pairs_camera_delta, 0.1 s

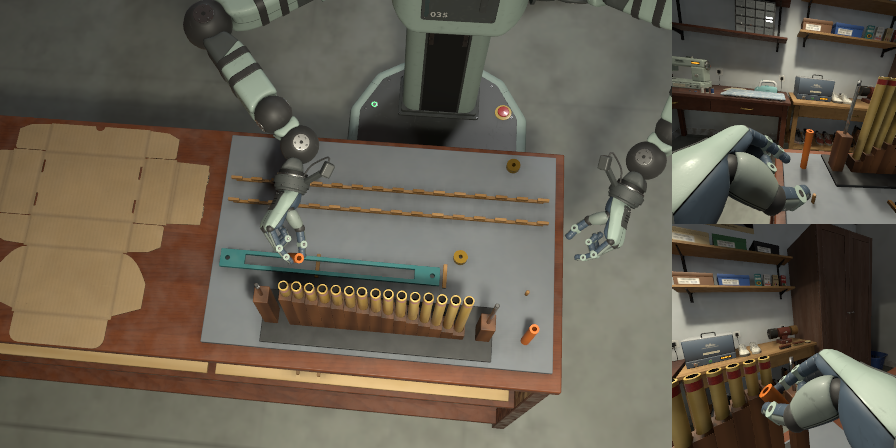R -75 56 1502, 38 91 17, -83 42 -36, 6, tips 13 26 105, 14 50 106, 5 38 53, -9 36 47. L 451 41 1574, -77 43 46, -23 -87 43, 20, tips 13 -17 104, 13 -62 105, 5 -37 62, -9 -34 55. Base. Camera 1664, -5 -33 -94

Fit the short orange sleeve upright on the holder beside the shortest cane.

R: position x=-28 y=+6 z=-36 rotation rx=-8.6 ry=+11.2 rz=+4.4 grip=-6 thumb thumb_x=+1 thumb_y=+10 thumb_z=-3 index index_x=+2 index_y=-10 index_z=-3 middle middle_x=+0 middle_y=-1 middle_z=+1 ring ring_x=+0 ring_y=+0 ring_z=+0 | L: grip=+1 thumb thumb_x=+0 thumb_y=+0 thumb_z=+0 middle middle_x=+0 middle_y=+0 middle_z=+0 ring ring_x=+0 ring_y=+0 ring_z=+0
